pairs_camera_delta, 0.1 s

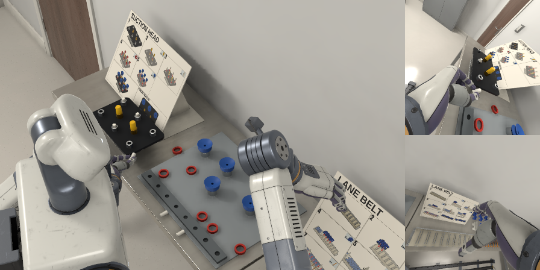R 207 138 1170, 3 71 70, 96 -22 18, 96, tips 15 -12 123, 21 106 124, 4 106 125, -13 107 122, -28 104 102. L -232 76 1877, 63 -29 72, 77 26 -58, 0, tips 17 -36 124, 16 -59 125, 7 -43 68, -10 -42 60, -21 -40 55. Base. Camera 1445, -3 -71 -70

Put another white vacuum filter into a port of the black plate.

R: position x=+0 y=+0 z=+0 thumb thumb_x=+0 thumb_y=+0 thumb_z=+0 | L: position x=+6 y=-3 z=-4 rotation rx=+8.3 ry=+4.9 rz=+2.1 grip=+1 thumb thumb_x=+0 thumb_y=-3 thumb_z=-1 index index_x=+0 index_y=+3 index_z=-1 middle middle_x=+0 middle_y=+0 middle_z=+0 ring ring_x=+0 ring_y=+0 ring_z=+0 little little_x=+0 little_y=-1 little_z=+1 | base forward=+0 left=+0 turn_left=+0.0
